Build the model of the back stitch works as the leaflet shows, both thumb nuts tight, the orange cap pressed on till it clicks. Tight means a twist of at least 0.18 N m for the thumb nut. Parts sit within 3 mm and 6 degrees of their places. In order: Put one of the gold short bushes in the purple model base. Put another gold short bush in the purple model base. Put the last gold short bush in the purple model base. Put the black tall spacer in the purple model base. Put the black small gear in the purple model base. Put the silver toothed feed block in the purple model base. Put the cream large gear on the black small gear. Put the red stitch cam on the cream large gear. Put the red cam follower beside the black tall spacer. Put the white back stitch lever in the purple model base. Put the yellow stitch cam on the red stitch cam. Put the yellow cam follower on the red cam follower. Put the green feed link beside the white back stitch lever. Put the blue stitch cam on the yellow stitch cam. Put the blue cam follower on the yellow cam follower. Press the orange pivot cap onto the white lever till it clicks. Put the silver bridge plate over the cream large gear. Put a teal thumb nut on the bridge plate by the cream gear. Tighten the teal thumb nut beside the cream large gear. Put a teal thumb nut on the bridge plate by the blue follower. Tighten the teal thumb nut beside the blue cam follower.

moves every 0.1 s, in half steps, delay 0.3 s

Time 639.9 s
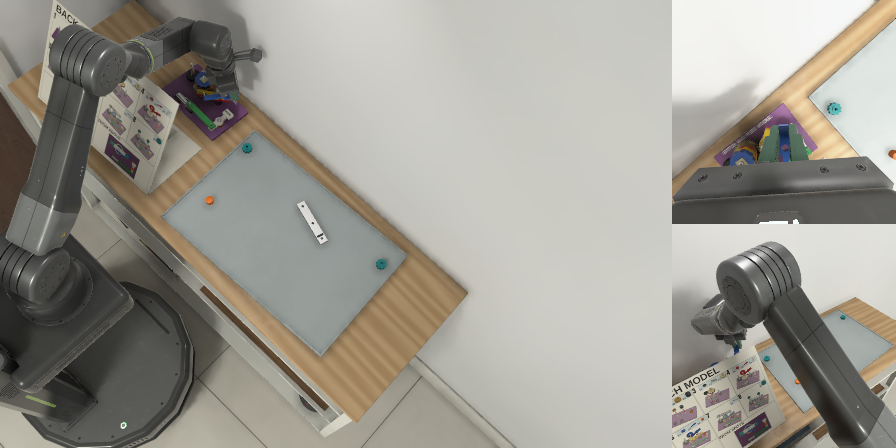C567 R474855488519598503515500401013e418743426

R494514503501510501500
hold
R500498497
hold
hold
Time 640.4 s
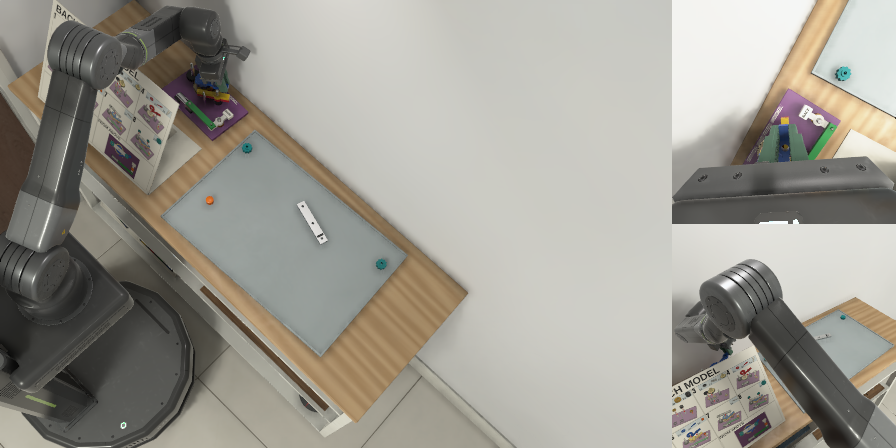C567 R468858494518598497485500401013e414749432

hold
R502498496
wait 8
R499500496
R499504496501502499500
R500510497
R500518497
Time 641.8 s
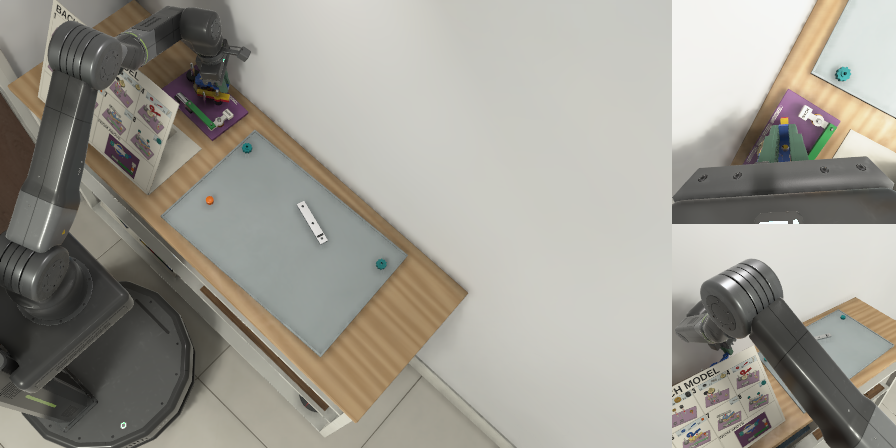C567 R468858494518598497485500401013e414749432

R500520497
R500520497
R499520499
R499518499500500500500
R500510497
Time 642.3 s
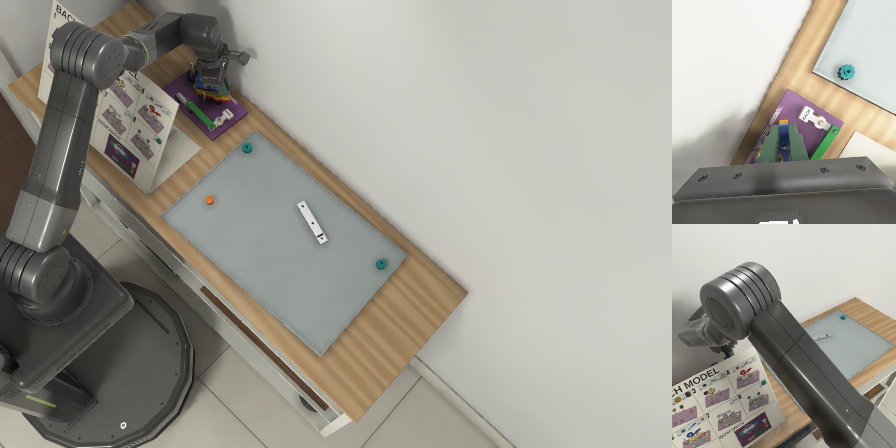C567 R468863493519598497484500401013e415750433

hold
hold
R500504497
R500510497500500500510
R500508497500500500509
hold
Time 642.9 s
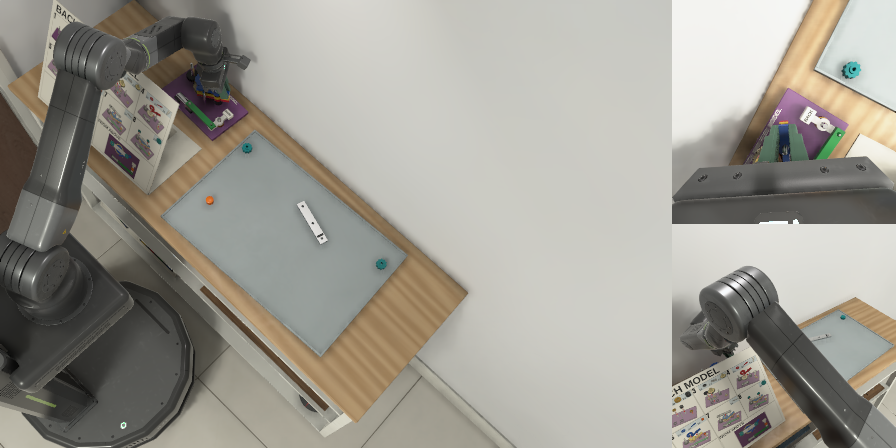C567 R468866493519598497484500401013e415752435

hold
hold
hold
hold
hold
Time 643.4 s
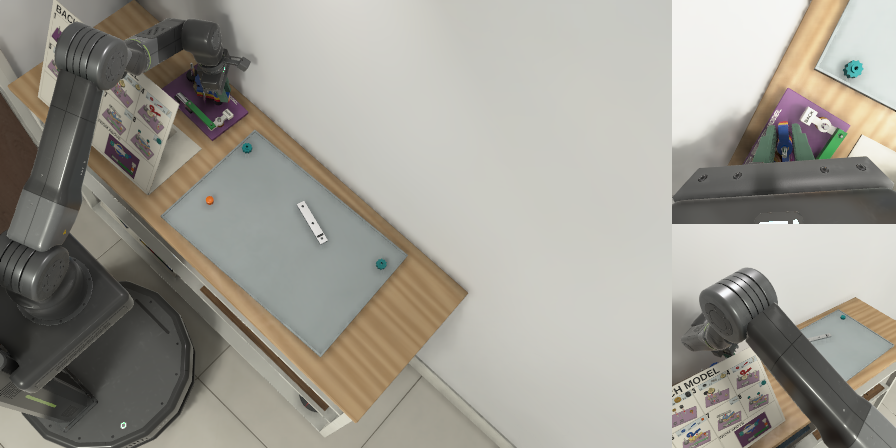C567 R468868493519598497484500401022e416753435

R500482497
R502468493500498500500
R514462468500492500500
R530464438500486500512
R542478416500480500500
R545496404500478503500
R543508399500478508500
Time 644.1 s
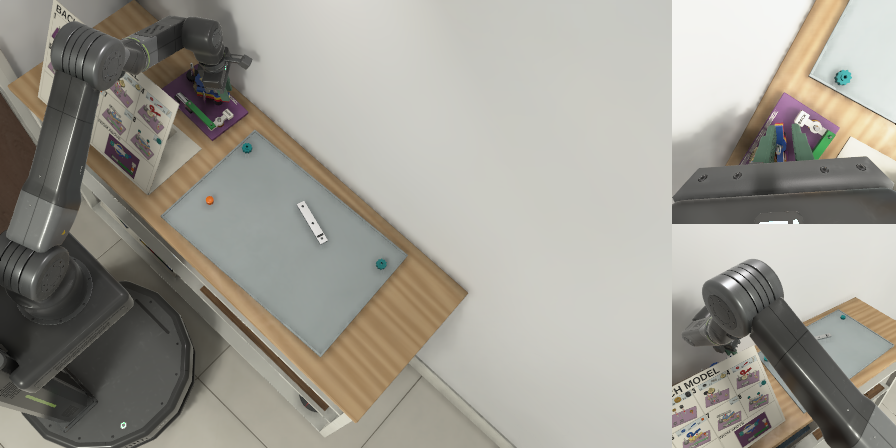C567 R471862489519598498488500401022e416749432

R540510396498480513500
R530512391498480518500
R516510390498478521500
R498510391496478517500
R479512394497478511500
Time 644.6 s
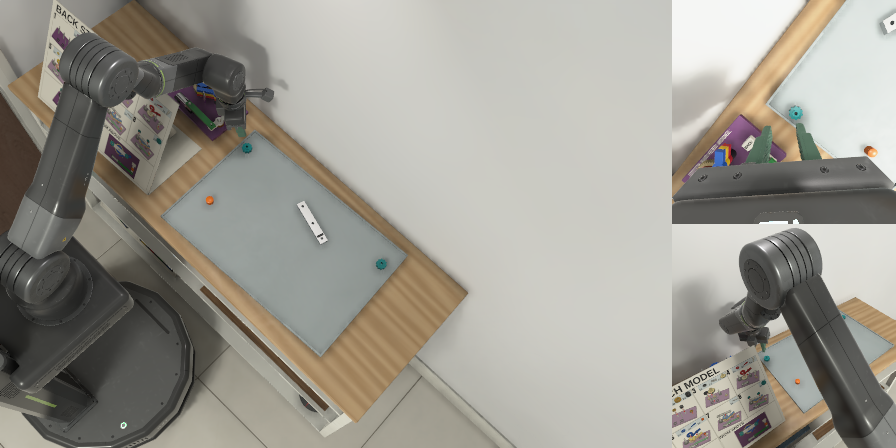C567 R482862463512599501508500400034e424740419

R456512402498478507500
R439510409499478501500
R429512419500480500500
R431516430500480500500
R447524445499484501500
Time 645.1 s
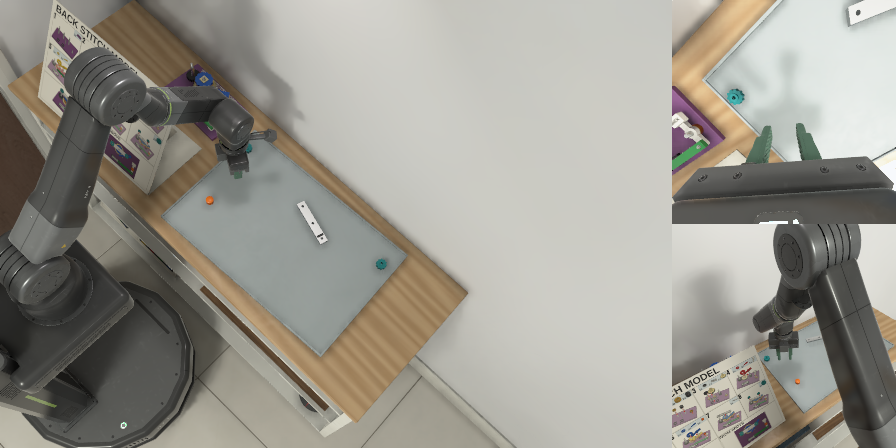C567 R477865435500600501529501404034e430733406

R465528464497490500500
R481522482
R492512494500498500500
R499506499
hold
